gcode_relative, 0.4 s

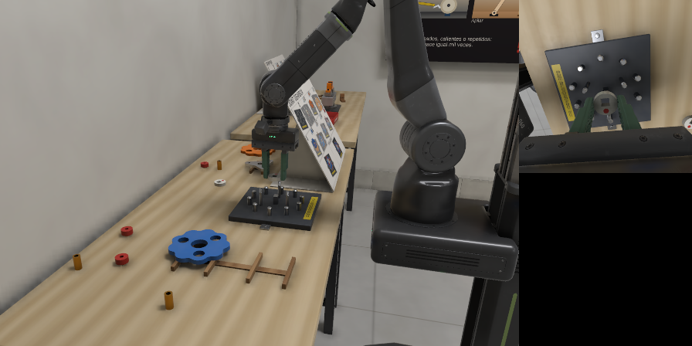R 425 18 104, 0 1 -100, 100 -5 0, 35. Base. Camera 184 1013 494, 26 -90 -35, -96 -27 0

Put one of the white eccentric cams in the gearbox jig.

G91 G1 X-3.1 Y-8.6 Z-16.5 A-0.1 B-0.1 C1.9 S23.0
